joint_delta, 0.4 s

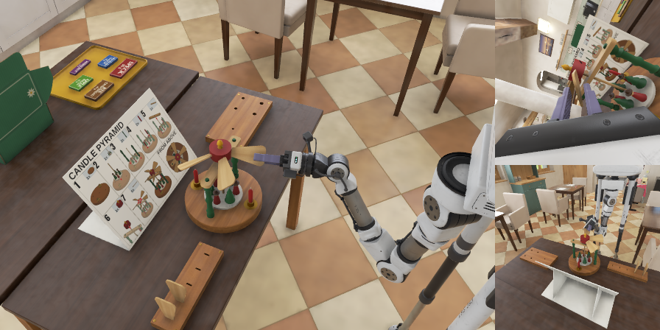R joints 52 4 -36 139 -143 57 35, 745 -27 233, 97 26 1, 16 -56 -81, 24. Torso joints 603. Base. Camera 418 778 1146, 28 -62 -73, -91 -41 0

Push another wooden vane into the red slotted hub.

R457375483522509488332500 B500500500
